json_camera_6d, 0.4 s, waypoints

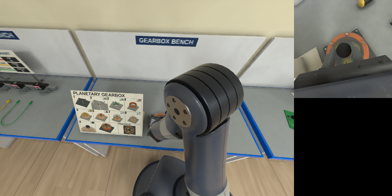R 94 134 709, 22 -7 97, 94 26 -19, 40. Base. Camera 751, 0 -61 -80
{"arm": {"position": [0.094, 0.134, 0.709], "rotation": [0.245, -0.962, -0.120, 0.945, 0.264, -0.193], "gripper": 0.040}, "base": [0.000, 0.000, 0.000]}

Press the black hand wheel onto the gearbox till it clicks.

{"arm": {"position": [0.094, 0.133, 0.710], "rotation": [0.245, -0.962, -0.121, 0.945, 0.265, -0.193], "gripper": 0.030}, "base": [0.000, 0.000, 0.000]}
